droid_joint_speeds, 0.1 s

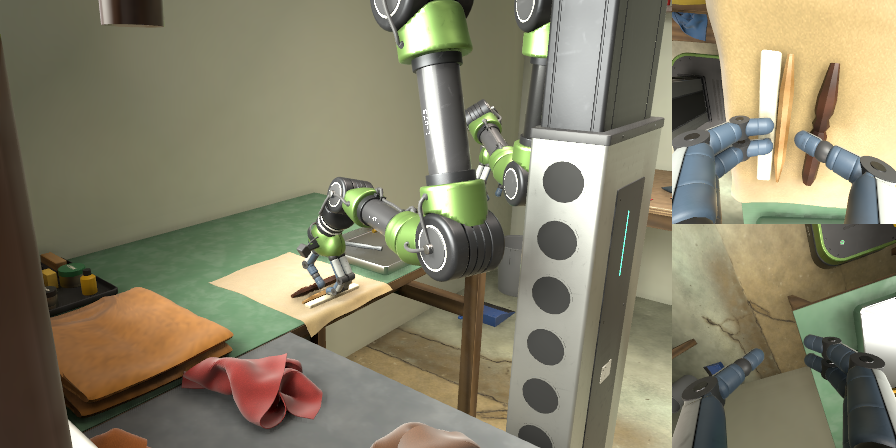R joints 38 -2 116 -36 -93 -124, 344 -506 107, 0 -1 -100, 22 98 -1, 44, tips 0 -31 145, 12 30 147, -12 30 147. L joints -20 -24 119 -15 -57 -157, 364 144 11, 0 0 -100, 100 -1 0, 20, tips 0 19 130, 12 -18 131, -12 -18 131. Torso joints 619. Base. Camera -468 974 534, 66 -69 -30, -72 -69 -1

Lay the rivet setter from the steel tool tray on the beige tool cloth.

[0.00, 0.00, 0.00, 0.00, 0.00, 0.00, 0.66, 0.000, 0.000, 0.000, 0.000, 0.000, 0.000, 0.000, 0.000, 0.000, 0.06, -0.01, 0.19, 0.11, -0.16, -0.11, 0.85, 0.000, 0.000, 0.000, 0.000, 0.000, 0.000, 0.000, 0.000, 0.000, 0.000, 0.000, 0.000, 0.00]
